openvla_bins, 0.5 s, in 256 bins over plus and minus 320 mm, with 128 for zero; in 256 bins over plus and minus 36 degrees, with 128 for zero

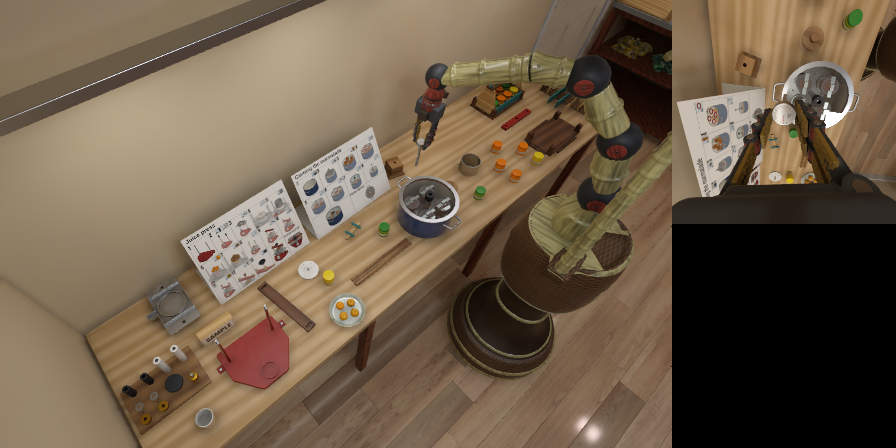R 323 -315 1556, -2 57 82, 76 55 -36, 36. Base. Camera 1435, 0 -57 -82

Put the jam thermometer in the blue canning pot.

139 162 123 127 120 115 0 128 128 128
